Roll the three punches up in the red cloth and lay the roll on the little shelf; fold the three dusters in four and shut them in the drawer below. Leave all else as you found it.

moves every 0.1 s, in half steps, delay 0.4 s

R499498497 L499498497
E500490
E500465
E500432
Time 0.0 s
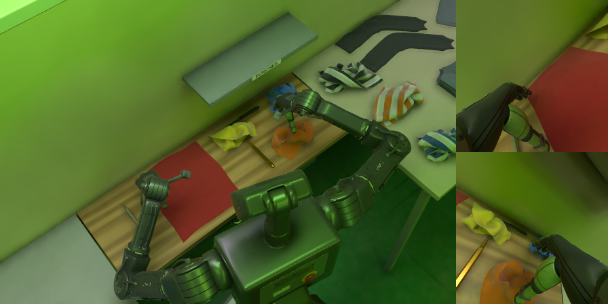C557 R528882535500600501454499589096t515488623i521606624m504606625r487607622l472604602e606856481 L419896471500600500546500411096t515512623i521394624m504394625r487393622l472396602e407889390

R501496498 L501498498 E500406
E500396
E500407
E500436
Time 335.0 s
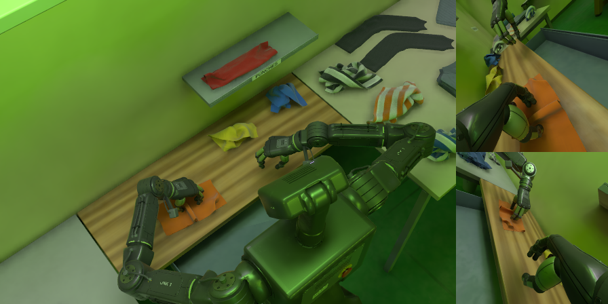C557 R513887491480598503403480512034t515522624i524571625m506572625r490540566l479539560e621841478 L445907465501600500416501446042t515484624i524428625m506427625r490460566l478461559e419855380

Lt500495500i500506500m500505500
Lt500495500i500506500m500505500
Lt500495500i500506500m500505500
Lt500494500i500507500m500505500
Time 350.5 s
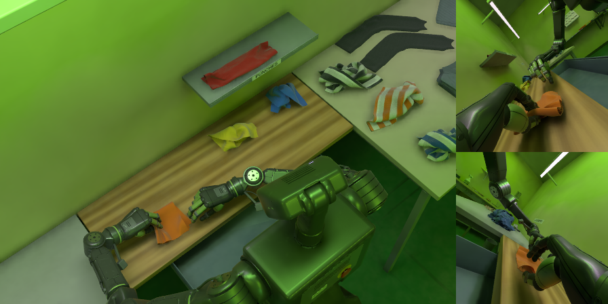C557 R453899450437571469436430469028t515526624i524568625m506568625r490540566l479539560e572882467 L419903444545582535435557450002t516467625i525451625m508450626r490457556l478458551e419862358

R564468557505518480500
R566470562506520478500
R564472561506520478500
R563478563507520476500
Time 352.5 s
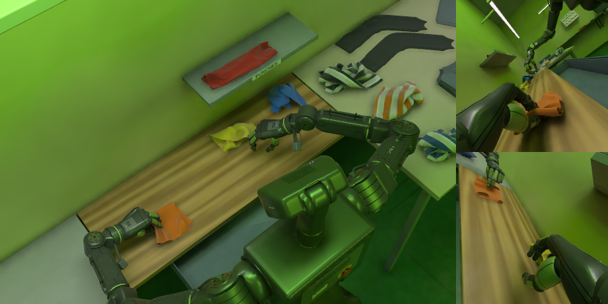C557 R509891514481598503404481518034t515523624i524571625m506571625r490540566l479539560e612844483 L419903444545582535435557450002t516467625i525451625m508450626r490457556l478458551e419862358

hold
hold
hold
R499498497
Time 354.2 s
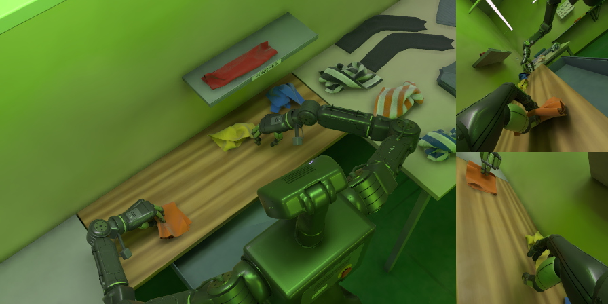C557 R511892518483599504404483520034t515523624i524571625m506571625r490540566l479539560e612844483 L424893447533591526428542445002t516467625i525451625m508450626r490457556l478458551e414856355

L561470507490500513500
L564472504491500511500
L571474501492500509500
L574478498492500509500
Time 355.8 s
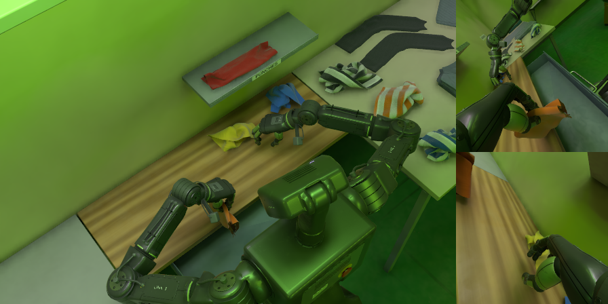C557 R511892518483599504404483521034t515523624i524571625m506571625r490540566l479539560e612844483 L480880447502600502421503439002t516467625i525451625m508450626r490457556l478458551e414850375

L538536498
L531550502500500500500
L527562501
L522570501
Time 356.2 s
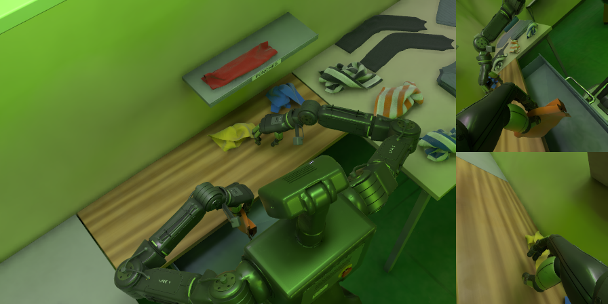C557 R511892518483599503404483521034t515523624i524571625m506571625r490540566l479539560e612844483 L492885445500600500421501439002t516467625i525451625m508450626r490457556l478458551e418853381

L516572500
L508570498
L502570497502500497500
L494568494505500496500
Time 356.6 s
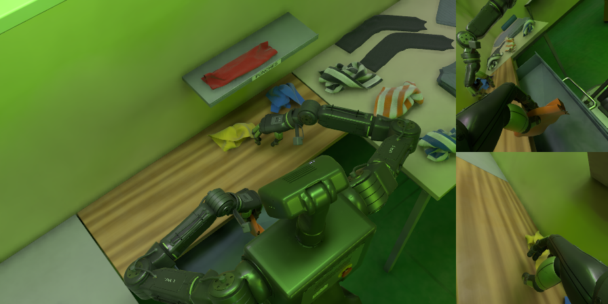C557 R511892518483599504404483521034t515523624i524571625m506571625r490540566l479539560e612844483 L498898446500600500421500439002t516467625i525451625m508450626r490457556l478458551e423860382

L484562488507500492500
L477554480509500489500
L464548470512500486500
L454542463513500485500
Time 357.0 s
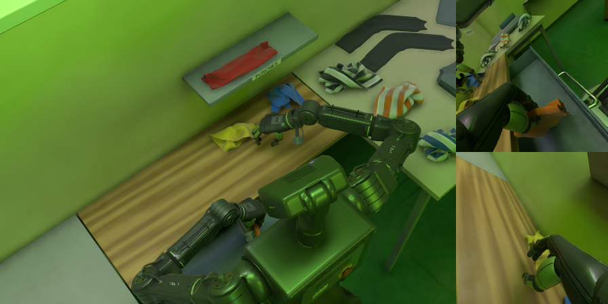C557 R511892518483599504404483521034t515523624i524571625m506571625r490540566l479539560e612844484 L499914446502600501421502439002t516467625i525451625m508450626r490457556l478458551e426867377

L449540460511500485500
L452538459510500487500
L452536459510500487500
L452532464509500489500
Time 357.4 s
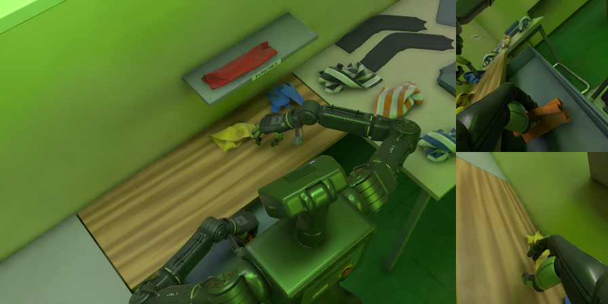C557 R511892518483599504404483520034t515523624i524571625m506571625r490540566l479539560e612844484 L492925441512599509422514440002t516467625i525451625m508450626r490457556l478458551e423868364

L455526466508500491500
L460518469506500494500
L467512472505500496500
L477508480504500497500
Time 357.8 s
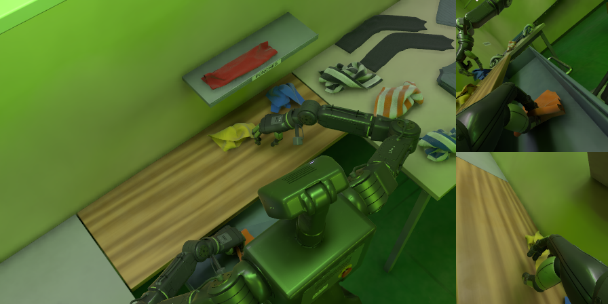C557 R511892518483599504404483520034t515523624i524571625m506571625r490540566l479539560e612844484 L482933433521597515424526441002t516467625i525451625m508450626r490457556l478458551e420865351

L488504489
hold
hold
L501498498
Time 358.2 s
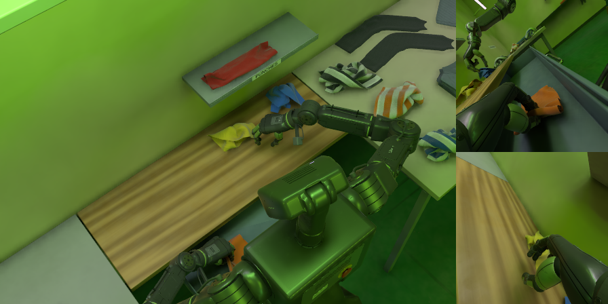C557 R511892518483599504404483521034t515523624i524571625m506571625r490540566l479539560e612844484 L475936427524595519425531442002t516467625i525451625m508450626r490457556l478458551e421865344

hold
hold
L499500497
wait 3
L500502496t501478492i496508497m497508495r500501501l500500501
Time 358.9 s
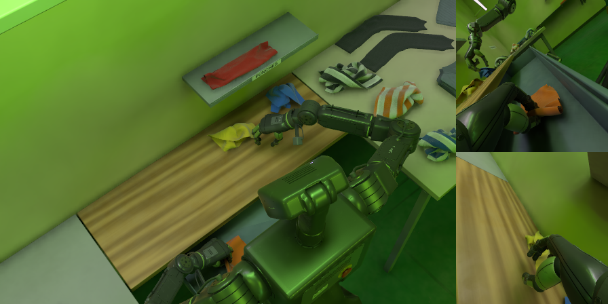C557 R511892518483599504404483520034t515523624i524571625m506571625r490540566l479539560e612844484 L474936427524595519425530442002t516467625i525451625m508450626r490457556l478458551e421865343

L497506494t500491496i499496500m499496498r500502503l501501503
L492506491t500506499i501483501m499485499r500501505l501502507e499498497
L489504491t500512499i501480500m500481500r500501505l500502505e497496496
L489500491t500515500i500481499m499482500e498496495
L490498490t500508500i499489498m500490500r500500502l500500502e499496493
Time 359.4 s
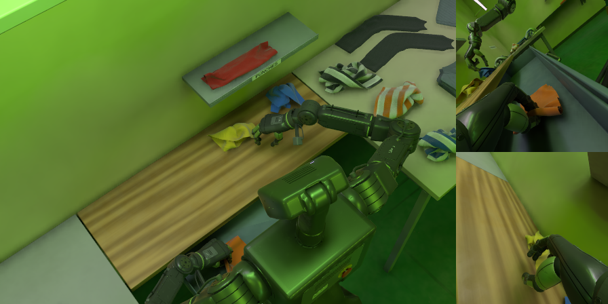C557 R511892518483599504404483520034t515523624i524571625m506571625r490540566l479539560e612844484 L474937426524595519425531442003t515467625i524449626m506449625r490458557l478459552e421865343

L492496491i499496499m500497500r500500502e499494493
L492496493r500500502l501500502e498496495
Lr500500502e499498497
L499496497
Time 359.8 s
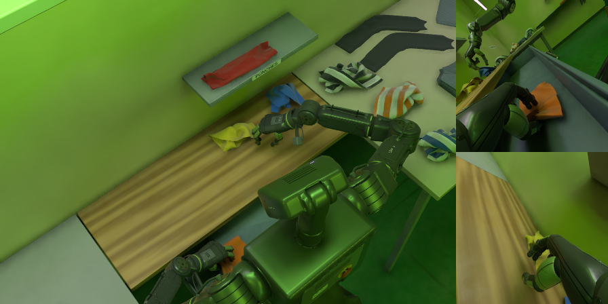C557 R511892518483599504404483521034t515523624i524571625m506571625r490540566l479539560e612844484 L472937425524595519425531442035t515478624i524428626m506428625r490459562l478461557e421864341

Lr500501501
L501498498r500501501
hold
hold
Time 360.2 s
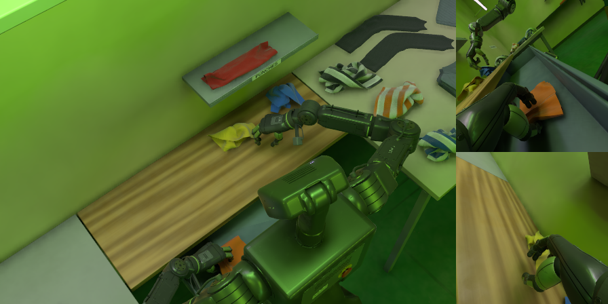C557 R511892518483599504404483521034t515523624i524571625m506571625r490540566l479539560e612844483 L470937424524595519425530442037t515479624i524427625m506428625r490459565l479461559e421863341

L496486495r500500501
L492472491
L490460490
L492452491500498500500
L496446495499496502500
L498446499496494503500
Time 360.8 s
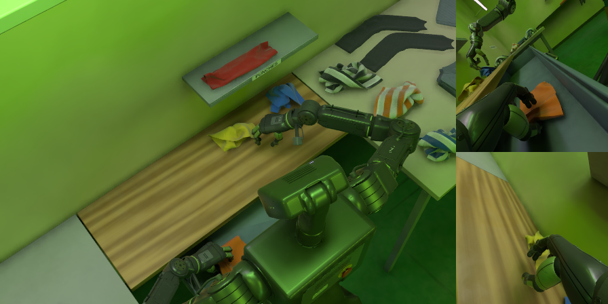C557 R511892518483599503404483521034t515523624i524571625m506571625r490540566l479539560e612844483 L470935423524595519425530442037t515479624i524427625m506428625r490460566l479461559e420861339

L498444499496494503500
L498446499498494503500
L500450500499494502500e484468496
L500456500499494502500
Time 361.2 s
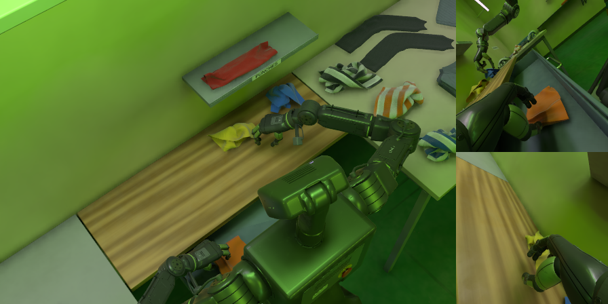C557 R511892518483599504404483521034t515523624i524571625m506571625r490540566l479539560e612844483 L468925422523596519426529440037t515479624i524427625m506428625r490460566l479461559e416855337

L499464497
L501472498497498501500
hold
L501494498500500500500
